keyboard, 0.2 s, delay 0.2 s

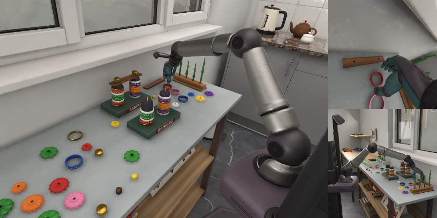R 57 484 1091, 0 100 0, -18 0 98, 64, tips 15 7 124, 21 86 126, 4 86 126, -12 87 121, -28 89 109. Base. Camera 536, 4 53 85, 100 -8 0

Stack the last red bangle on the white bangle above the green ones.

> w1
